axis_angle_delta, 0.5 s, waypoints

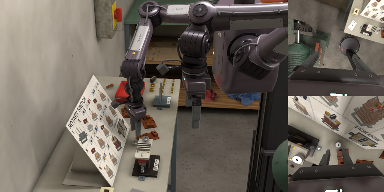R 437 -107 78, 1 0 -100, 39 -92 0, 38. L 285 387 446, 0 0 -100, 0 -100 0, 110. Base. Camera 467 1434 1068, -4 -88 -47, -100 5 -2

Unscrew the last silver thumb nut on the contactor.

right position: -2.2 5.8 5.4; rotation: 0.00 0.01 -1.00 60.2
left position: 0.0 0.1 0.0
base: 0.0 0.0 0.0
